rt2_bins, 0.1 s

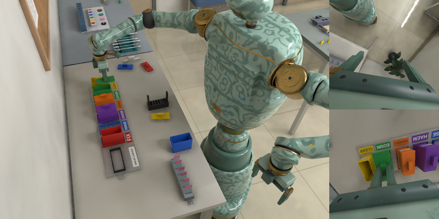R 486 -489 133, 0 1 -100, 25 97 1, 13. L 270 410 178, 1 -1 -100, 0 100 -1, 110. Base. Camera 823 631 1039, -37 -60 -71, -85 53 0

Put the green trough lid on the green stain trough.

0 133 128 123 128 128 128 235 128 128 128 128 128 128 0 128 128 128
